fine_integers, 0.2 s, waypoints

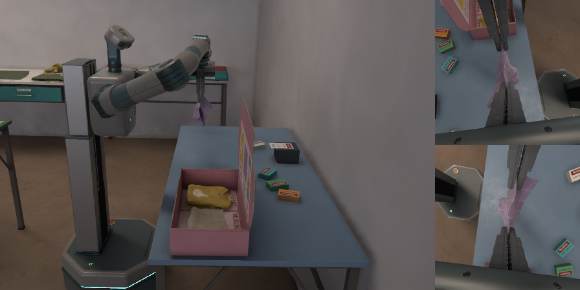R 474 -124 332, 0 14 -99, 100 2 0, 3. L 472 -22 334, 1 -49 -87, -100 -2 0, 3. Base. Camera 540 -1872 752, 1 94 -34, 100 0 3
47412,-12420,33198,-21292,-21724,-1469,307,47219,-2250,33386,19613,-19136,5060,283,0,0,0

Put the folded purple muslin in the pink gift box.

47346,-12574,33213,-21282,-21713,-1492,0,47146,-2283,33420,19627,-19150,5040,0,444,7651,13
